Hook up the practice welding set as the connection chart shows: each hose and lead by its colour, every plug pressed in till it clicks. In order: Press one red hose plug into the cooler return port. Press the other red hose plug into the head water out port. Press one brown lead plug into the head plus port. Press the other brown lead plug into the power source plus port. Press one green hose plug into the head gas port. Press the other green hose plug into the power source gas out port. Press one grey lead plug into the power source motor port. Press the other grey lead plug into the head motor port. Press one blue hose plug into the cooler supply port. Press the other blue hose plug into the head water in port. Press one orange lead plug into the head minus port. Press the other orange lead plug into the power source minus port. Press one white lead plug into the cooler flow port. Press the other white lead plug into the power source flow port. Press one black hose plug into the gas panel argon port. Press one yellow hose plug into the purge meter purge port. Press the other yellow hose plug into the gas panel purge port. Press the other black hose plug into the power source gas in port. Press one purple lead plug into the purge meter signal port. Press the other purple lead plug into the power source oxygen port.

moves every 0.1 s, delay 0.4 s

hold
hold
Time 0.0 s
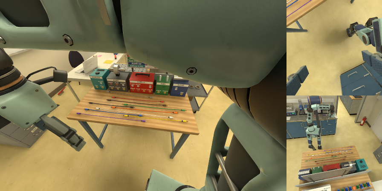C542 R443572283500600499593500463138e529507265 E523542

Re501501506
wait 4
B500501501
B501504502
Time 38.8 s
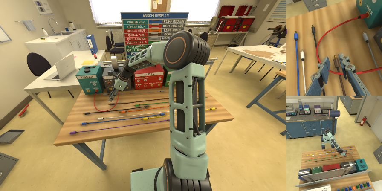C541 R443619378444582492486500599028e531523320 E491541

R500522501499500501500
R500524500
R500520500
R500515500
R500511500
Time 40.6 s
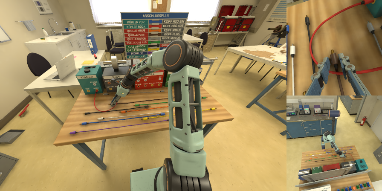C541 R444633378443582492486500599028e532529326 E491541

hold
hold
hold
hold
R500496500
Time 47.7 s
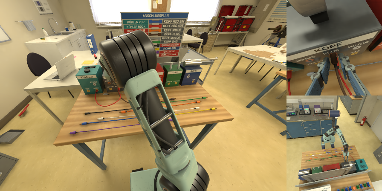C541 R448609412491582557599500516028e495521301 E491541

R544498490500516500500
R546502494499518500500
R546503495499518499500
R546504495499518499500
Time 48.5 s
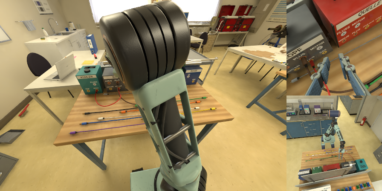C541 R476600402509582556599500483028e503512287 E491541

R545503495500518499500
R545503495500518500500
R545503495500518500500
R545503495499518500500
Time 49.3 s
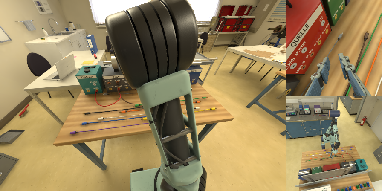C541 R516603398537582543576501435028e505511287 E491541

R545509495500517500500
R544513494500518499500
R539518495500516499500
R530525497500512500500
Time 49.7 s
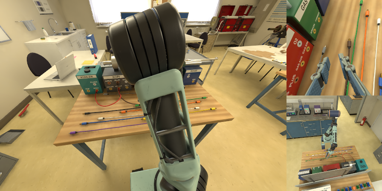C541 R535604396547583532556500417028e504513291 E491541

R520527498500507500500
R509522499500503500500
R502513499
R500506500
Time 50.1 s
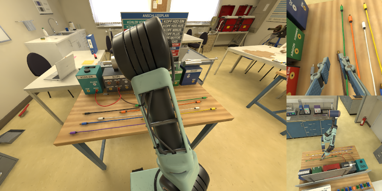C541 R553611394553582519534500406028e503517300 E491541

hold
hold
hold
R501504500497500499500
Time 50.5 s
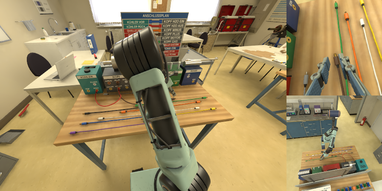C541 R557619394554582517529500404028e501521306 E491541

R502510501495501498500
R502516502494501497500
R502519501494500497500
R502518501
R501516501
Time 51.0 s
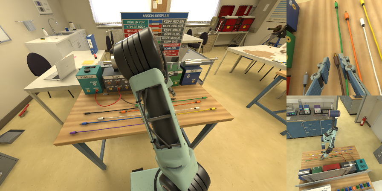C541 R557620394555582515530498405028e501522307 E491541

R500513500500500500500
R499510500
hold
R500501500
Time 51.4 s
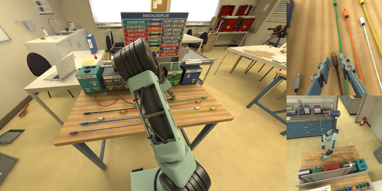C541 R558627394558581509529490405028e498527314 E491541

hold
hold
R500500500500500500472
hold
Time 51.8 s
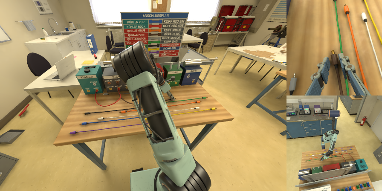C541 R558631394558581509529490405028e497529316 E491541

hold
hold
hold
hold
R500495500
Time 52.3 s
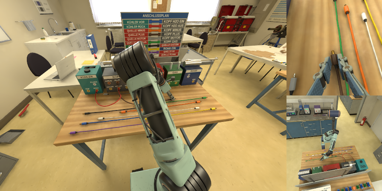C541 R558631394558581509529490405018e497529316 E491541

R499487500
R497477500500497500500
R492470501500493500500
R487470501501488501500
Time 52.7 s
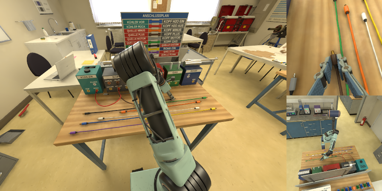C541 R558631394558581509529490405017e497529316 E491541

R483477502501484501500
R480485503501482500500
R476491504501482500500
R474493504501482501500
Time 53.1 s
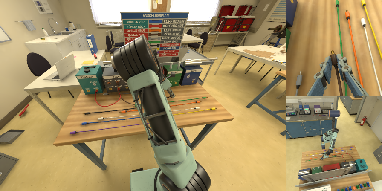C541 R557623395557581512534490406017e499524310 E491541

R474495503501482501500
R474497503500482501500
R473498503500481502500
R473498503501481502500
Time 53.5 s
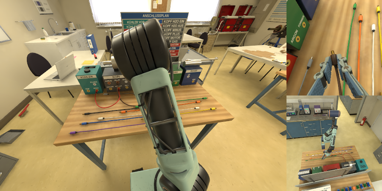C541 R548615396551581527556492418017e502517299 E491541

R473499503501482502500
R473500503501482501500
R474500503500482502500
R473500503500481502500
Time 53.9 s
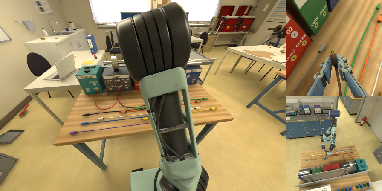C541 R538613397542582539575493434017e507512292 E491541

R473501503500481502500
R474502503500482501500
R474503505500482502500
R477508507500481502500
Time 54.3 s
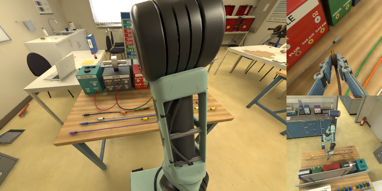C541 R526613398528582550590495457017e512509288 E491541

R482513510500481502500
R488518514500483501500
R493520520501485501500
R496517522501490501500
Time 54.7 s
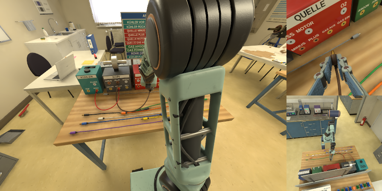C541 R514614399512582555599497483017e517508287 E491541

R497508521500495501500
R497502514
R499500506
hold
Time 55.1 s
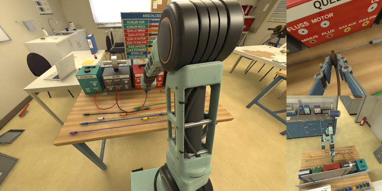C541 R507622406494583556599499512017e522511297 E491541

hold
hold
hold
R500500501
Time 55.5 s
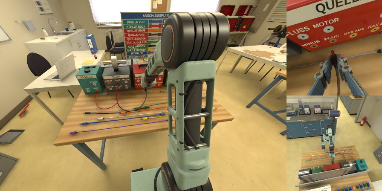C541 R506624412491583556599500516017e524513303 E491541

R502500504
R504500507501500500500
R503501509
R502501510
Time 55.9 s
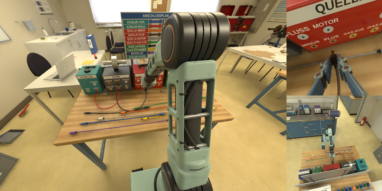C541 R506624412491582556599500516017e524513303 E491541

R500500511
R499500510
R499500509
R499500509
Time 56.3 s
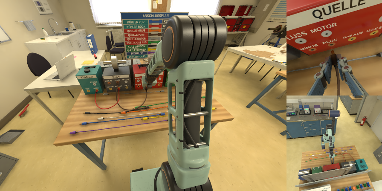C541 R507624415491582556599500516017e525514305 E491541

R498500510
R498500510
R499500511
R498500512
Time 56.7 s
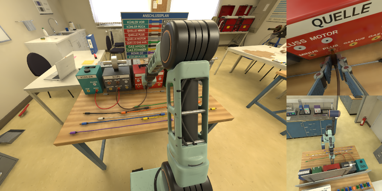C541 R507624419491582556599500516017e525516308 E491541

R498499514502500500500
R498499516
R498499513
hold
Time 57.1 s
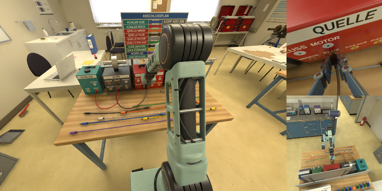C541 R506624423491583555599500516017e524517311 E491541

R499499511
R499499508
R500499504
R500499501
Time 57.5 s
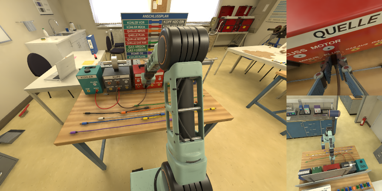C541 R506624424491584554599500516017e524519313 E491541

R500499500
hold
hold
hold
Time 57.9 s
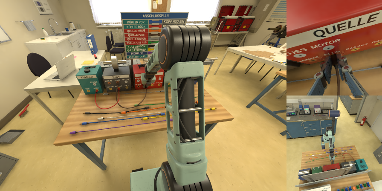C541 R506624423491583556599500516017e524518312 E491541

hold
hold
hold
R500499501501500500510
